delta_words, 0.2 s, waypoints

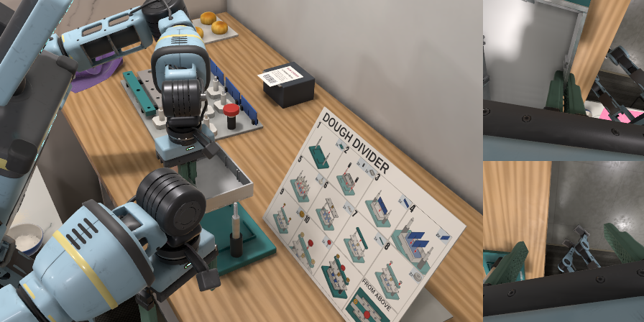R -97 732 592, 0 100 0, -65 0 -76, 110. L -119 811 976, 0 100 0, -88 0 -48, 4. Base. Camera 1789, -1 61 79, 100 1 0

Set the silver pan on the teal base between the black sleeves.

R up 1 away 1 ccw 1 L down 85 ccw 1 close 3 B499500500
